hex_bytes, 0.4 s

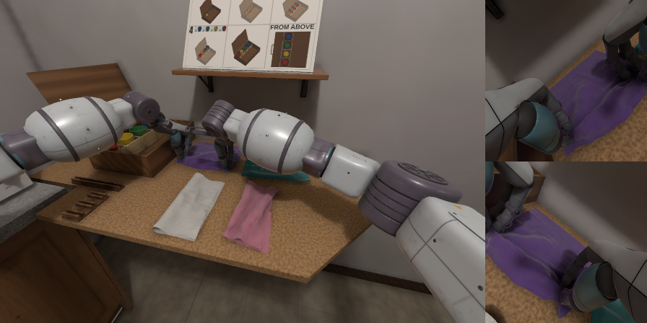R -67 407 640, 1 100 -1, 12 1 99, 0, tips 24 57 152, 30 89 154, 5 60 154. L -247 390 691, -2 100 1, -43 0 -90, 0, tips 22 -51 154, 29 -68 155, 5 -63 155. Base. Head 10 32. Camera 1327, 0 52 85, 100 0 0

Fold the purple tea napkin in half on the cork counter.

8017FE7E0800800800FFF8098197FE7FF7E8801800800800800800800800800800FF9800800800800800800800800800800800800800800
